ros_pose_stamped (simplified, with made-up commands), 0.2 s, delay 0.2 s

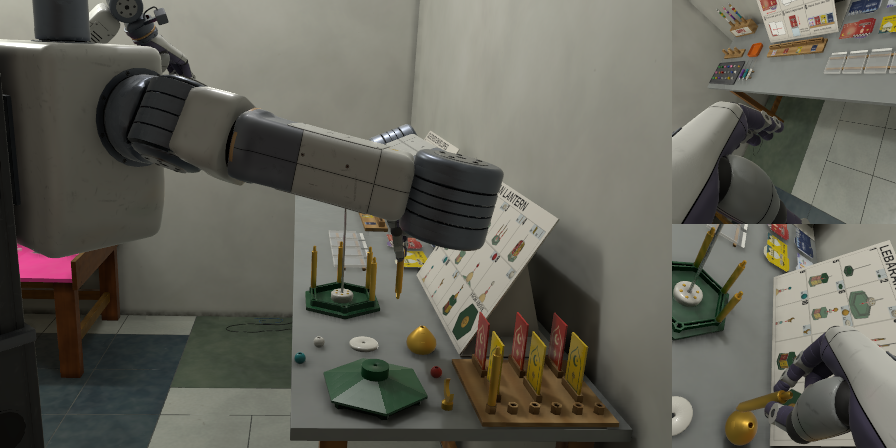R 513 -278 178, 2 -7 -100, 94 34 0, 1, tips 16 35 124, 16 57 125, 7 45 63, -10 42 56, -22 41 51. L 503 368 404, 0 0 -100, -100 0 0, 96, tips 15 12 123, 21 -106 124, 4 -106 125, -13 -107 122, -28 -104 102. Base. Camera -420 -868 528, 75 60 -27, 63 -77 4
right_pose: {position: {x: 0.5130, y: -0.2778, z: 0.1776}, orientation: {x: 0.572, y: 0.819, z: -0.022, w: 0.028}}
right_gripper: {position: 0.0009}
right_thumb: {thumb_x: 0.0161, thumb_y: 0.0354, thumb_z: 0.1243}
right_index: {index_x: 0.0161, index_y: 0.0575, index_z: 0.1251}
right_middle: {middle_x: 0.0065, middle_y: 0.0452, middle_z: 0.0631}
right_ring: {ring_x: -0.0103, ring_y: 0.0425, ring_z: 0.0557}
right_little: {little_x: -0.0217, little_y: 0.0415, little_z: 0.0507}
left_pose: {position: {x: 0.5030, y: 0.3679, z: 0.4040}, orientation: {x: -0.707, y: 0.707, z: 0.001, w: 0.000}}
left_gripper: {position: 0.0960}
left_thumb: {thumb_x: 0.0150, thumb_y: 0.0120, thumb_z: 0.1231}
left_index: {index_x: 0.0211, index_y: -0.1057, index_z: 0.1242}
left_middle: {middle_x: 0.0040, middle_y: -0.1062, middle_z: 0.1253}
left_ring: {ring_x: -0.0126, ring_y: -0.1069, ring_z: 0.1215}
left_little: {little_x: -0.0281, little_y: -0.1044, little_z: 0.1022}
base: {forward: 0.0000, left: 0.0000, turn_left: 0.000}

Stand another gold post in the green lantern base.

right_pose: {position: {x: 0.5365, y: -0.1815, z: 0.1477}, orientation: {x: 0.572, y: 0.819, z: -0.022, w: 0.028}}
right_gripper: {position: 0.0000}
right_thumb: {thumb_x: 0.0173, thumb_y: 0.0463, thumb_z: 0.1211}
right_index: {index_x: 0.0178, index_y: 0.0472, index_z: 0.1214}
right_middle: {middle_x: 0.0065, middle_y: 0.0446, middle_z: 0.0632}
right_ring: {ring_x: -0.0105, ring_y: 0.0425, ring_z: 0.0558}
right_little: {little_x: -0.0211, little_y: 0.0410, little_z: 0.0512}
left_pose: {position: {x: 0.5029, y: 0.3679, z: 0.4039}, orientation: {x: -0.707, y: 0.707, z: 0.000, w: 0.000}}
